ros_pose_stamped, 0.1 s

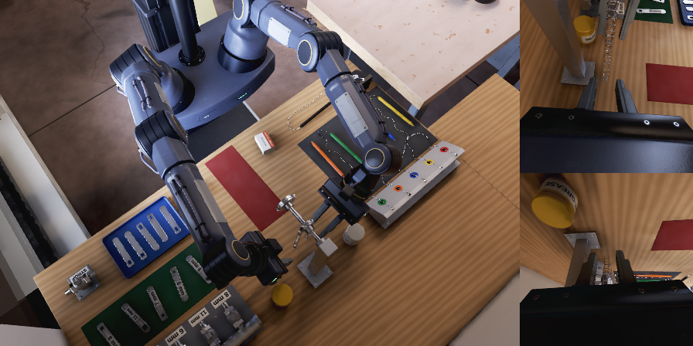R 703 -174 82, 11 54 -83, -99 1 -12, 28. L 699 -64 81, 7 -74 -67, -100 -8 -2, 28. Camera 840 -322 998, -34 23 -91, 58 82 -1
right_pose: {position: {x: 0.7033, y: -0.1739, z: 0.0823}, orientation: {x: -0.684, y: 0.670, z: 0.159, w: 0.240}}
right_gripper: {position: 0.0281}
left_pose: {position: {x: 0.6991, y: -0.0643, z: 0.0810}, orientation: {x: 0.669, y: -0.622, z: 0.305, w: 0.271}}
left_gripper: {position: 0.0278}

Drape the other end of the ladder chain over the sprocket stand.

right_pose: {position: {x: 0.6903, y: -0.2029, z: 0.1000}, orientation: {x: -0.689, y: 0.674, z: 0.150, w: 0.221}}
left_pose: {position: {x: 0.6821, y: -0.0372, z: 0.0977}, orientation: {x: 0.673, y: -0.631, z: 0.283, w: 0.262}}
